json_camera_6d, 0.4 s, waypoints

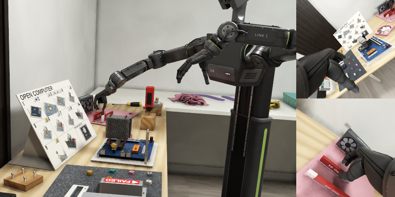R -268 55 1853, -6 98 20, -94 -13 32, 24, tips 13 21 104, 20 58 105, 6 58 106, -8 33 55, -18 33 50. L 159 -62 1164, -7 98 20, 100 7 -3, 81, tips 13 10 103, 18 -89 104, 3 -90 105, -11 -90 102, -24 -88 86. Base. Camera 513, 6 -98 -20
{"right": {"position": [-0.268, 0.055, 1.853], "rotation": [-0.340, 0.167, -0.926, -0.938, -0.128, 0.321], "gripper": 0.024, "thumb": [0.013, 0.021, 0.104], "index": [0.020, 0.058, 0.105], "middle": [0.006, 0.058, 0.106], "ring": [-0.008, 0.033, 0.055], "little": [-0.018, 0.033, 0.050]}, "left": {"position": [0.159, -0.062, 1.164], "rotation": [0.043, -0.199, 0.979, 0.997, 0.075, -0.028], "gripper": 0.081, "thumb": [0.013, 0.010, 0.103], "index": [0.018, -0.089, 0.104], "middle": [0.003, -0.090, 0.105], "ring": [-0.011, -0.090, 0.102], "little": [-0.024, -0.088, 0.086]}, "base": [0.000, 0.000, 0.000]}

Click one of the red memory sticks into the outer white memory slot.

{"right": {"position": [-0.270, 0.075, 1.856], "rotation": [-0.340, 0.167, -0.925, -0.938, -0.130, 0.321], "gripper": 0.024, "thumb": [0.013, 0.021, 0.104], "index": [0.020, 0.058, 0.105], "middle": [0.006, 0.058, 0.106], "ring": [-0.008, 0.033, 0.056], "little": [-0.018, 0.033, 0.050]}, "left": {"position": [0.159, -0.062, 1.164], "rotation": [0.043, -0.198, 0.979, 0.997, 0.074, -0.029], "gripper": 0.081, "thumb": [0.013, 0.010, 0.103], "index": [0.018, -0.089, 0.104], "middle": [0.003, -0.090, 0.105], "ring": [-0.011, -0.090, 0.102], "little": [-0.024, -0.088, 0.086]}, "base": [0.000, 0.000, 0.000]}
